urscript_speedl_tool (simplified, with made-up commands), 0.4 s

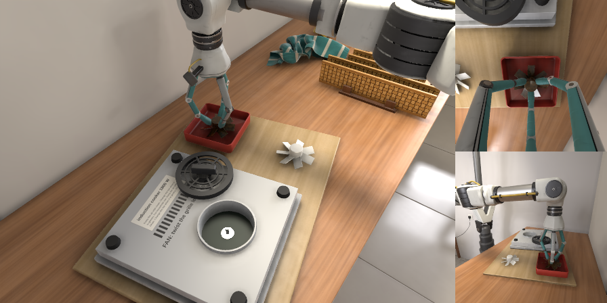R -57 504 596, 0 100 0, -56 0 83, 23, tips 0 -18 198, 15 9 198, -16 9 198. Camera 553, -4 72 69, 100 6 0

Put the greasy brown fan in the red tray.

speedl(in_tool([0.000, -0.001, 0.010, 0.00, 0.00, 0.00]), a=5)
rq_move(241)
set_thumb([0.000, -0.039, 0.012])
set_index([0.057, 0.030, 0.025])
set_middle([-0.058, 0.032, 0.026])
